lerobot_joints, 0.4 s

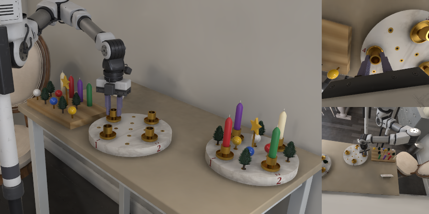R joints -31 106 97 137 85 73 -125, 503 -199 63, 0 -1 -100, 35 -94 1, 28. Torso joints 611. Base. Camera -397 -1040 575, 76 54 -37, 59 -80 5
{"j1.pos": -30.7, "j2.pos": 105.6, "j3.pos": 97.3, "j4.pos": 137.3, "j5.pos": 84.7, "j6.pos": 73.2, "j7.pos": -125.4, "grip.pos": 26, "t1.pos": 611.3, "forward.pos": 0.0, "left.pos": 0.0, "turn_left.pos": 0.0}

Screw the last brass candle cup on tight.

{"j1.pos": -31.1, "j2.pos": 103.2, "j3.pos": 96.3, "j4.pos": 137.3, "j5.pos": 85.6, "j6.pos": 75.5, "j7.pos": -75.0, "grip.pos": 0, "t1.pos": 611.0, "forward.pos": -0.1, "left.pos": -0.1, "turn_left.pos": 0.0}
